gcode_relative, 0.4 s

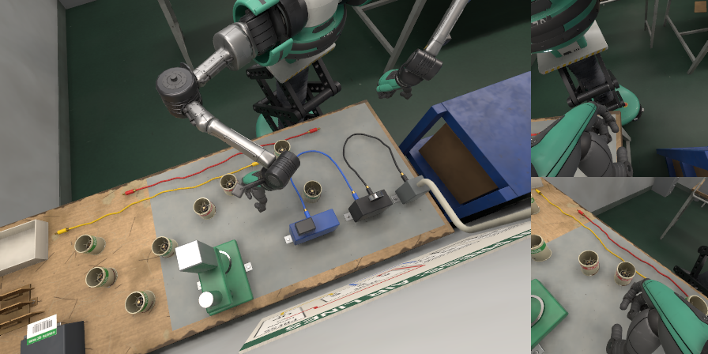R 402 -517 916, 29 -33 -90, -95 1 -31, 14, tips 17 27 106, 17 67 108, 6 44 74, -10 40 66, -21 40 59. L 409 75 920, 29 33 -90, 95 1 31, 13, tips 17 -27 106, 17 -67 107, 7 -43 74, -10 -41 66, -22 -39 59. Base. Camera 624 -579 1609, -35 18 -92, 62 78 -8

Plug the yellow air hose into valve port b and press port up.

T2 G91 G1 X0.0 Y0.0 Z0.0 A0.0 B0.0 C0.0 S13.5
M100 (base) -14.3 -57.2 -2.5
